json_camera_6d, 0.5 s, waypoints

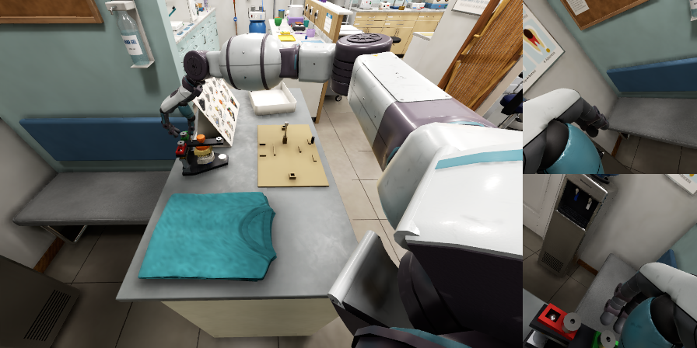R -298 -164 756, 0 69 73, -100 2 -2, 33, tips 22 31 153, 34 85 155, 9 85 154. L -563 -75 220, 0 70 72, 73 49 -48, 119, tips 22 14 152, 30 -130 154, 6 -130 154. Base. Head -47 45. Camera 572, 0 -70 -71
{"right": {"position": [-0.298, -0.164, 0.756], "rotation": [0.030, 0.726, -0.688, -1.000, 0.023, -0.020], "gripper": 0.033, "thumb": [0.022, 0.031, 0.153], "index": [0.034, 0.085, 0.155], "middle": [0.009, 0.085, 0.154]}, "left": {"position": [-0.563, -0.075, 0.220], "rotation": [0.684, -0.520, 0.511, 0.729, 0.493, -0.475], "gripper": 0.119, "thumb": [0.022, 0.014, 0.152], "index": [0.030, -0.130, 0.154], "middle": [0.006, -0.130, 0.154]}, "base": [0.000, 0.000, 0.000], "head": [-0.818, 0.794]}

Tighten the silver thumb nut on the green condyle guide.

{"right": {"position": [-0.297, -0.164, 0.758], "rotation": [0.636, 0.550, -0.541, -0.771, 0.456, -0.444], "gripper": 0.033, "thumb": [0.022, 0.031, 0.153], "index": [0.034, 0.085, 0.155], "middle": [0.009, 0.085, 0.154]}, "left": {"position": [-0.563, -0.075, 0.221], "rotation": [0.684, -0.520, 0.511, 0.730, 0.487, -0.480], "gripper": 0.119, "thumb": [0.022, 0.014, 0.152], "index": [0.030, -0.130, 0.154], "middle": [0.006, -0.130, 0.154]}, "base": [0.000, 0.000, 0.000], "head": [-0.817, 0.793]}
